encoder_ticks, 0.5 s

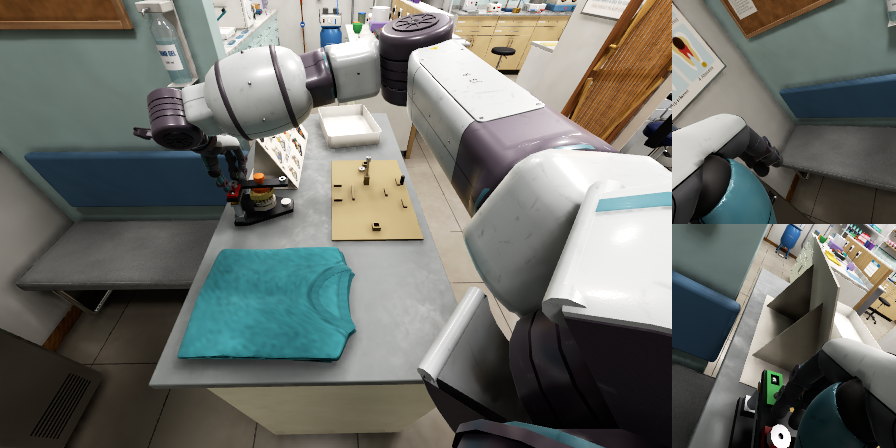R joints 121 45 -107 99 60 -95 116, 786 -289 146, 1 -1 -100, 49 -87 1, 33, tips 21 31 153, 34 85 155, 9 85 154. L joints 106 39 -45 106 61 -111 49, 721 175 466, 1 0 -100, -100 0 -1, 119, tips 22 14 152, 30 -130 154, 6 -130 154. Torso joints 485. Base. Head -47 45. Camera 169 -58 570, 48 -51 -71, -73 -68 0
3421,2556,834,3176,2732,972,3368,33,21,31,153,34,85,155,9,85,154,3257,2486,1538,3253,2738,790,2600,119,22,14,152,30,-130,154,6,-130,154,485,0,0,2048,1515,2565

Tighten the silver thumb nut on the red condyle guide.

3443,2678,817,3253,2683,1296,2918,33,21,31,153,34,85,155,9,85,154,3261,2485,1539,3252,2739,788,2600,119,22,14,152,30,-130,154,6,-130,154,483,0,0,2048,1515,2565
